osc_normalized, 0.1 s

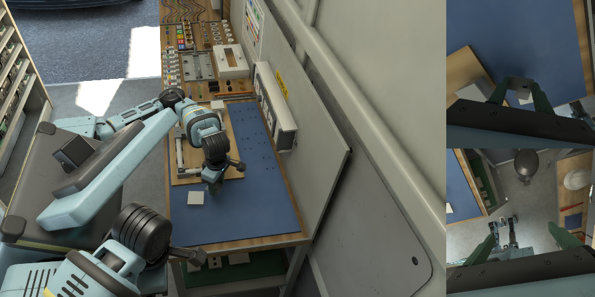R 331 -278 339, 0 0 -100, 0 -100 0, 110. L 494 137 89, 1 0 -100, -60 -80 0, 47. Base. Camera 417 -559 1009, 10 69 -72, 99 -13 1

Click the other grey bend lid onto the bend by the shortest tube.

[0.000, 0.000, 0.000, 0.000, 0.000, 0.000, -1.00, -0.056, 0.061, 0.001, -0.001, 0.004, -0.111, 0.33, 0.000, 0.000, 0.000]
